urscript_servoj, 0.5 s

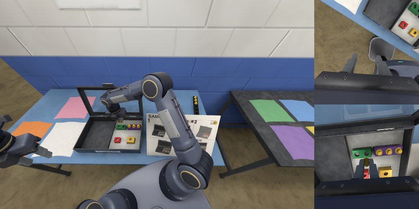R joints -26 55 6 78 -26 60 71, 504 40 132, 1 0 -100, -43 -90 0, 12. L joints 16 -9 10 107 -18 80 -3, 316 323 331, 0 0 -100, 1 -100 0, 50. Torso joints 589. Base. Head -24 49. Camera 44 -31 750, 60 -27 -75, -41 -91 0
servoj([-0.4556, 0.9677, 0.0980, 1.3566, -0.4537, 1.0434, 1.2339]) # right
rq_move(227) # right
servoj([0.2853, -0.1644, 0.1673, 1.8699, -0.3228, 1.3988, -0.0599]) # left
rq_move(140) # left
set_torso([0.589])
set_base([0.000, 0.000, 0.0000])
set_head([-0.4204, 0.8516])

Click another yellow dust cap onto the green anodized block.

servoj([-0.4483, 1.0074, 0.0850, 1.3678, -0.4630, 0.9904, 1.2402]) # right
rq_move(255) # right
set_base([0.000, 0.000, 0.0001])
